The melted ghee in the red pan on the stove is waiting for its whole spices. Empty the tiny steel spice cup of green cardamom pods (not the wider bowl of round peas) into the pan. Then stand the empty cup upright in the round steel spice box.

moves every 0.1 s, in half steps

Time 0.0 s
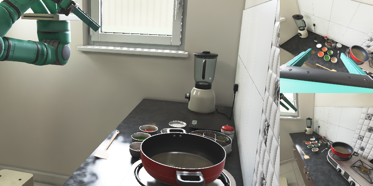C514 R454514582577563507510499400128e367527507

hold
R509504499
R522512498
R542526496499498503500
R560536491499498505500
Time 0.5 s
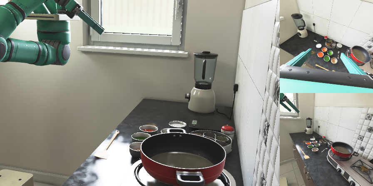C514 R461518581576564507511499401128e370528506

R577546488499496505500
R586554488497494507500
R592558489498494508500
R593558488498494508500
R592558486495494508500
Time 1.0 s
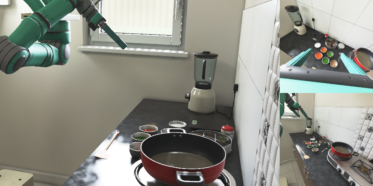C514 R485533578570570511517498401128e389534502

R593558488495494508500e579534494
R595558487498494508500
R595558487498494508500
R592558486496494509500
R592558486496494509500
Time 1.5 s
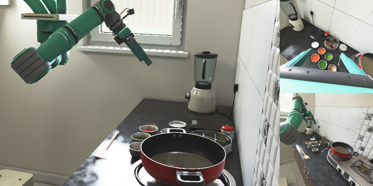C514 R510549575563577513523497403128e409542502

R594556485497494507500
R595556487497494507484
R594558485498494508500
R594558485498494508481
R594558485495494508500
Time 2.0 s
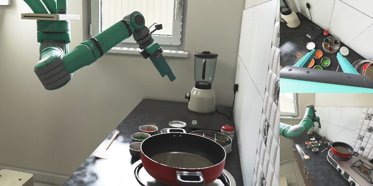C514 R533563572556582515529498404095e426548505

R593558488495494508484
R593560488498494508500
R592562486498494508484
R590562487497494507500
R590564490497494507483
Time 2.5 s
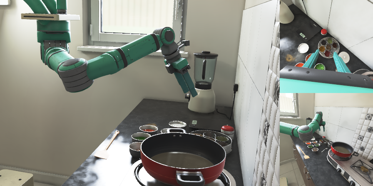C514 R557580569548586516536498407063e444551512

R590566490498494508500e571520539
R588566491496494509484
R585570490495494508500
R584572491497494507484
R581576495498494508500
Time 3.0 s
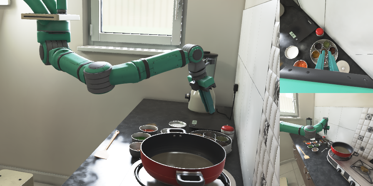C514 R582601567538591517542500409014e464555524

R576578498498494508500
R568578501497496507500
R558574502498496504500
R543562505
R528550504
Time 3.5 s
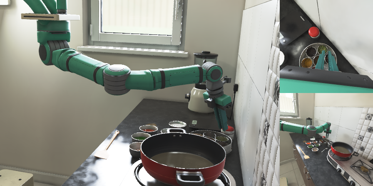C514 R597620568532593518546501411014e479560539

R516536504
R511526503
R505514501
R503506501
hold
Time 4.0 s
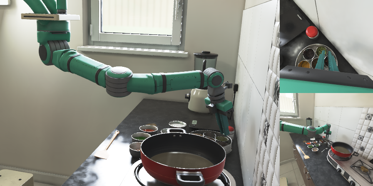C514 R599625568532593517546500411014e481563542

hold
R500500500
R503510501
R505522501
R505530501
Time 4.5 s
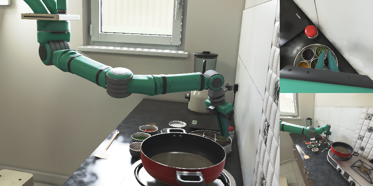C514 R600628569532593517546501411014e481564543

R505530501
R504530502498498501500
R504528502
R502522503500500500500
R502516503
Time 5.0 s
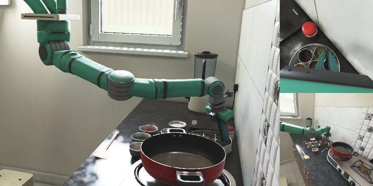C514 R601635569532593517546500411014e482567545

hold
R501502502
R500500500500500500486
hold
hold
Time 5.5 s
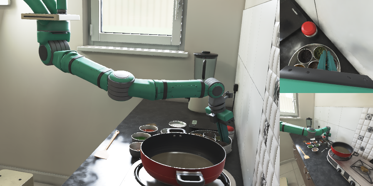C514 R601636569532593517546500411006e482568545

hold
hold
hold
hold
hold
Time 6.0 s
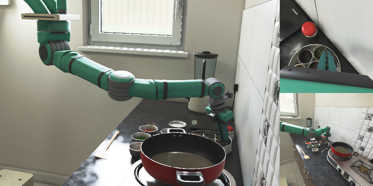C514 R601636570532593517547500412006e482568546

R498500501
R499500498
R500498496
hold
R499500498
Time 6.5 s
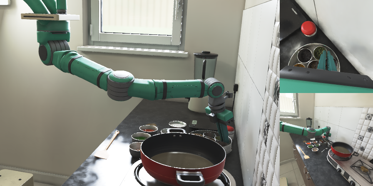C514 R601636569532593517546500411006e482567545

R502500503
R503500505
hold
hold
hold
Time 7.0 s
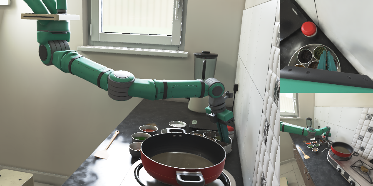C514 R601636569532593517546500411006e482567546

R500484500
R498464501
R499440498
R499424498
R495406491e499460487
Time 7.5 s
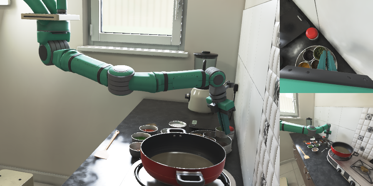C514 R601622569532593517546500411006e482562544

R490396483
R483398468500496500500
R476404456500492500500
R467414443500492500500
R461424432500490500500
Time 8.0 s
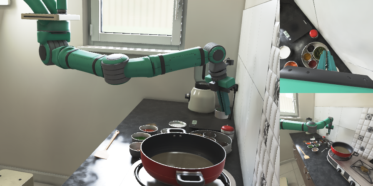C514 R595596558532593518551500414006e478549537

R456438424501488502500
R454448416501490502500
R450458411498490501500
R448466407497490502500
R447474406489490505500
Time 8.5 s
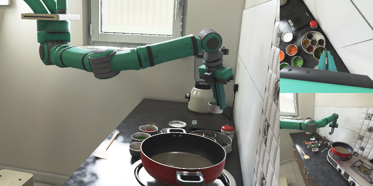C514 R582584534529594520559499419006e468542527

R447480401480490505500
R446486399474488507500
R444490396468490510500
R444492396467490511500e470478481
R446496395467490511500
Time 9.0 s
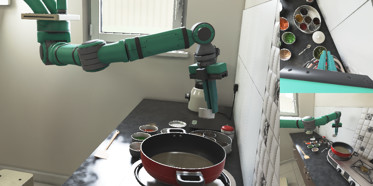C514 R567581506521598497568483428006e459535521

R445498393468490513500
R443498394468492513500
R443496394467492511500
R446496395467492511500
R446496395467496511500
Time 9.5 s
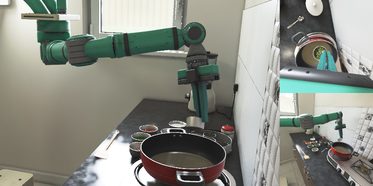C514 R552580477512594469575471441006e450530515

R445494398468498510500
R450496406476498507500
R458496420486500504500
R469498442491500501500
R478498460e484508493
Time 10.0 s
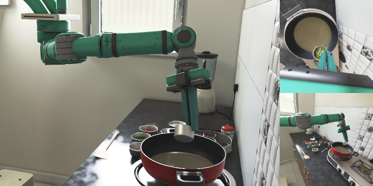C514 R540580456509588454577465447006e441527511

R490500480
R497500495
hold
hold
hold
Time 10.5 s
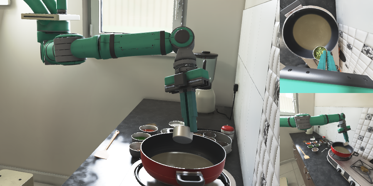C514 R540579454509588454577465447006e440529511

hold
R501498502494500501500
R501496502488500503500
R500494504482500504500
R501490506475500506500
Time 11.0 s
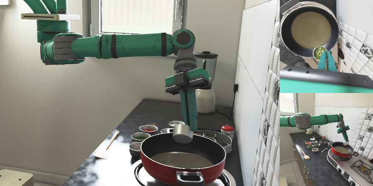C514 R540579455507583445578461451006e440528511

R502490508467502508500
R502490508463502508500
R502490511463500508500
R502490511464500510500
R505492511464500510500
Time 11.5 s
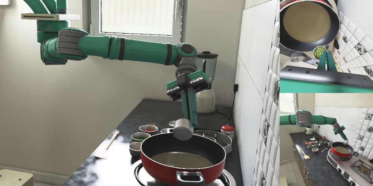C514 R540576457501560420581453466006e442524513

R503494512463500508500
R503494512463500508500
R503494512463500508500
R503492512463500508500e537492522
R503490512463502508500e541488524
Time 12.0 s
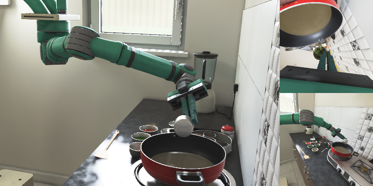C514 R541574461498529404585450483006e450523517

R504484514463502508500e541496524
R503478512463500508500e540492527
R503466512463500508500e540480532
R503454512463500508500e537482529
R503446512463502508500
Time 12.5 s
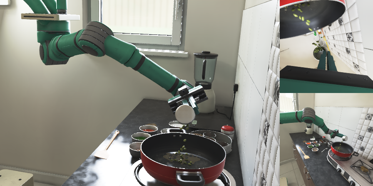C514 R542566464497494400589454500006e461520524

R501442513465502507500
R503446512467500508500
R502452511471500506500
R502464508477500505500
R500476504484500505500
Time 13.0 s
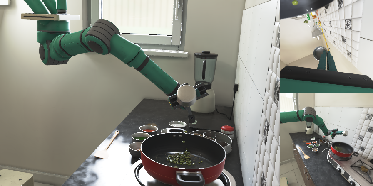C514 R542553467498468405591460511006e466518529

R501488502492500502500
R501496502
hold
hold
hold
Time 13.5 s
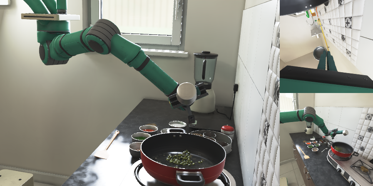C514 R542552467498466406591461512006e466518529

hold
hold
hold
hold
hold
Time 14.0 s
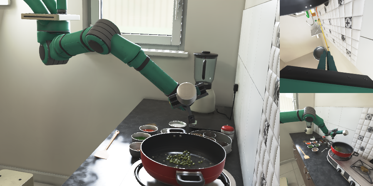C514 R542552467498466406591461512006e466518529

R508504514502500499500
R517510527505500497500
R524516539515502493500
R527520544524504490500
R531524551530502489500
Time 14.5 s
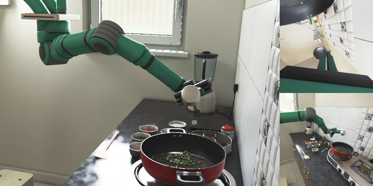C514 R548556476495479402589455505006e470519532

R533526555534502486500
R533526555536504485500e523488526
R535528558536504485500e524490528
R534526559536502485500
R533528557536502485500
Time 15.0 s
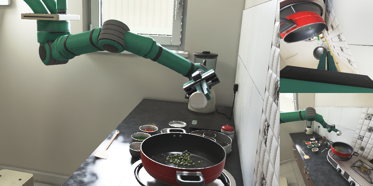C514 R557563492492513401582445486006e475518538

R535526558536504485500
R536528560536504485500
R536528560536502485500e518494522
R536528560535502484500e516488523
R536526563535502484500
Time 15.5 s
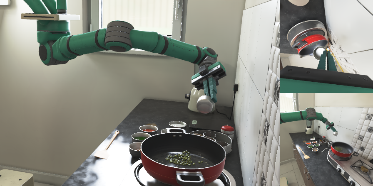C514 R567571508493546411573442464006e480518543

R536528563536502485500
R535528561536504485500
R537530562536504485500
R537530562536502485500
R535530561536502485500
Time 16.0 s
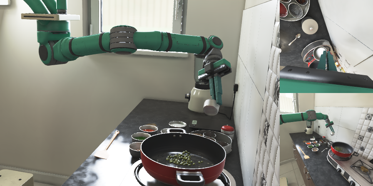C514 R576579525499573432564448443006e484522547

R536532563536502485500
R538534563535502484500
R537534562536504483500
R535534561537504484500
R535534561536502485500
